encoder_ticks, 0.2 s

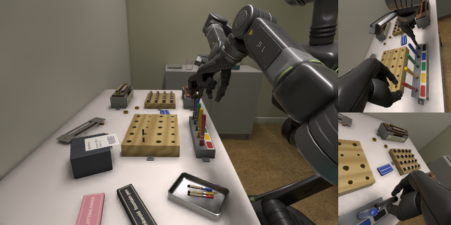R joints 131 31 -113 129 86 -99 144, 412 -160 142, 1 0 -100, 62 -79 0, 9, tips 15 30 124, 15 64 126, 7 44 74, -10 41 66, -22 39 59. L joints 97 45 -59 128 89 -82 29, 388 79 223, 0 0 -100, -58 81 0, 6, tips 15 -32 125, 15 -61 125, 7 -44 75, -9 -41 66, -21 -39 60. Torso joints 181. Base. Camera 522 641 402, 1 -92 -39, -100 -1 1
3536,2397,766,3512,3021,918,3682,9,15,30,124,15,64,126,7,44,74,-10,41,66,-22,39,59,3149,2564,1380,3506,3060,1117,2376,6,15,-32,125,15,-61,125,7,-44,75,-9,-41,66,-21,-39,60,181,0,0,2048

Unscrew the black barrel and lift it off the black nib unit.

3570,2317,706,3412,3179,912,3859,3,15,34,124,16,58,126,7,43,74,-10,40,66,-21,39,59,3147,2564,1380,3507,3059,1118,2376,6,15,-32,124,15,-62,125,6,-44,74,-9,-41,66,-21,-39,60,182,0,0,2048
